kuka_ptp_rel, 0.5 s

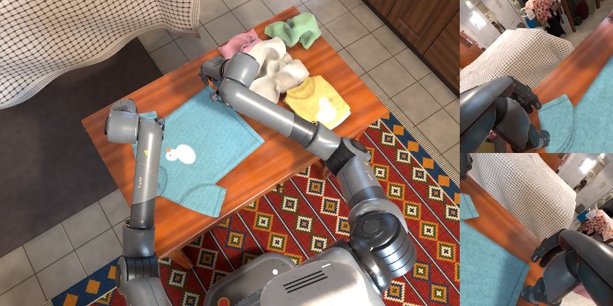R joints 40 34 -28 92 32 -78 28, 687 -176 848, 0 -1 -100, 99 16 0, 42, tips 17 17 124, 26 75 125, 6 77 124, -15 76 121. L joints 43 13 -24 82 15 -81 27, 698 82 840, 0 0 -100, -99 14 0, 39, tips 18 -21 123, 26 -75 125, 6 -79 124, -15 -76 121. Torso joints 542. Base. Camera 143 74 1834, 32 -17 -93, -50 -87 -1

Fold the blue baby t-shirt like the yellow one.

R: PTP_REL {A1 1.53, A2 -2.49, A3 -2.31, A4 -7.18, A5 -0.32, A6 5.34, A7 -2.28}
R: GRIP(21.6)
R: SET_thumb({thumb_x 1.1, thumb_y 15.6, thumb_z -3.0})
R: SET_index({index_x -1.7, index_y -10.4, index_z -2.0})
R: SET_middle({middle_x 0.0, middle_y -5.9, middle_z -1.0})
R: SET_ring({ring_x 0.5, ring_y -4.4, ring_z 0.0})
L: PTP_REL {A1 4.98, A2 -1.21, A3 -0.95, A4 -12.62, A5 1.94, A6 7.67, A7 -2.24}
L: GRIP(22.1)
L: SET_thumb({thumb_x 0.9, thumb_y -18.9, thumb_z -1.5})
L: SET_index({index_x -1.5, index_y 12.2, index_z -1.0})
L: SET_middle({middle_x 0.0, middle_y 6.4, middle_z -1.0})
L: SET_ring({ring_x 0.5, ring_y 3.4, ring_z 0.0})
